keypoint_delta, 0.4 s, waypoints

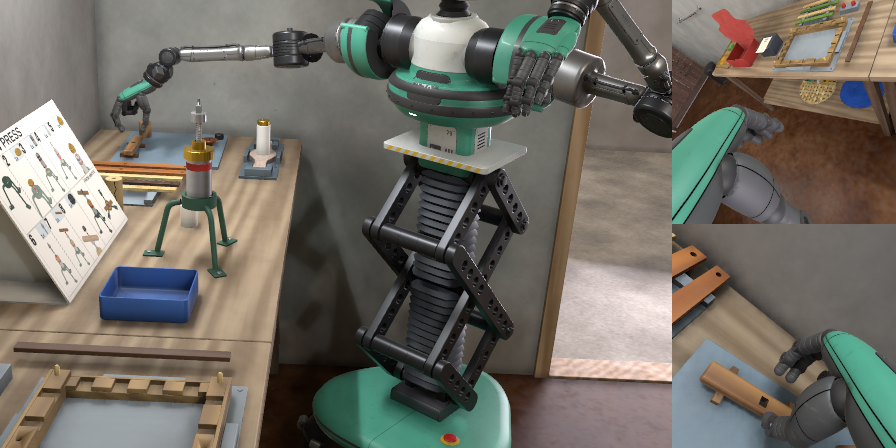R -527 591 2247, 0 100 0, -100 0 -4, 40, tips 15 19 124, 24 74 125, 6 75 126, -10 40 66, -21 39 59. L 323 274 1326, 0 100 0, 65 0 76, 96, tips 15 12 123, 21 -106 124, 4 -106 125, -13 -107 122, -28 -104 102. Base. Camera 1472, 2 35 94, 100 -5 0

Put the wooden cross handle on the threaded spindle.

R501547501503499500494499500t500500500i499500500m500500500r500500500l500500500 L500500500 B500500500
